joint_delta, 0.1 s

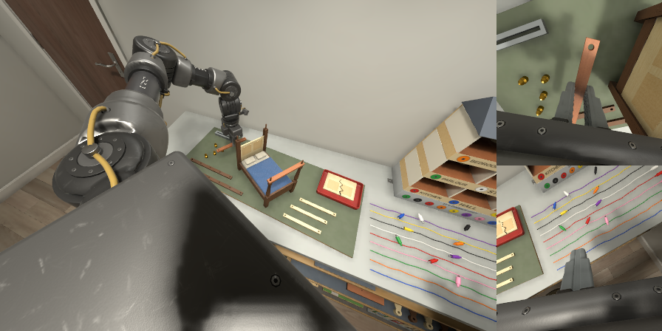R joints 117 55 -126 138 -58 -33 -21, 488 -320 1095, 57 6 -82, 9 -100 -1, 0. L joints 91 63 -121 87 -60 1 -78, 467 536 916, 1 1 -100, -21 -98 -1, 15. Torso joints 845. Base. Head 46 53. Camera 102 53 1532, 42 43 -80, 72 -69 0

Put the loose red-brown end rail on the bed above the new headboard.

R497500500499502498498501 L580498508544416520534485 T502 B500500500
